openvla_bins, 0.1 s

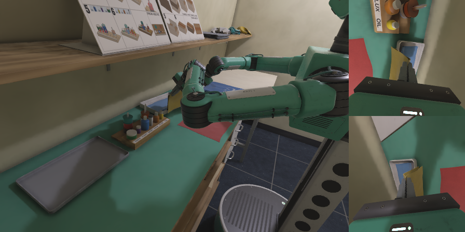R 127 -195 1210, -55 49 67, 57 81 -12, 2. L -8 -127 1051, -55 49 68, -58 -81 12, 2. Base. Camera 546, 10 -87 -48

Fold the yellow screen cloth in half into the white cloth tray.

118 124 134 130 127 130 0 118 123 134 129 127 130 0 128 128 128
